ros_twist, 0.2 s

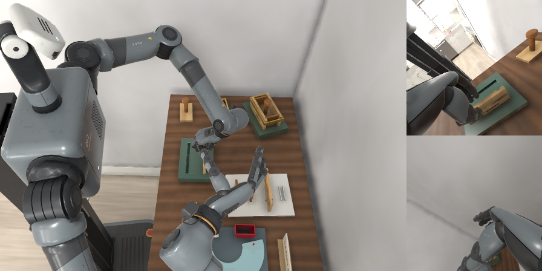R 467 -194 1443, 5 100 3, 99 -5 -10, 96, tips 17 -13 122, 29 106 124, 6 107 125, -18 107 121. L 454 161 971, 3 2 -100, 99 -14 2, 21, tips 17 -28 123, 25 -65 125, 6 -65 125, -13 -42 59. Camera 364 -571 2024, 7 60 -80, 99 -11 0

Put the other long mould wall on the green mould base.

right_twist: {linear: {x: 0.000, y: 0.000, z: 0.000}, angular: {x: 0.00, y: 0.00, z: 0.00}}
right_gripper: {position: 0.096}
right_thumb: {thumb_x: 0.000, thumb_y: 0.000, thumb_z: 0.000}
right_index: {index_x: 0.000, index_y: 0.000, index_z: 0.000}
right_middle: {middle_x: 0.000, middle_y: 0.000, middle_z: 0.000}
right_ring: {ring_x: 0.000, ring_y: 0.000, ring_z: 0.000}
left_twist: {linear: {x: 0.046, y: -0.038, z: 0.047}, angular: {x: -0.18, y: -0.47, z: 0.69}}
left_gripper: {position: 0.034}
left_thumb: {thumb_x: 0.000, thumb_y: 0.000, thumb_z: 0.000}
left_index: {index_x: 0.000, index_y: 0.000, index_z: 0.000}
left_middle: {middle_x: 0.000, middle_y: 0.000, middle_z: 0.000}
left_ring: {ring_x: 0.001, ring_y: 0.006, ring_z: 0.013}
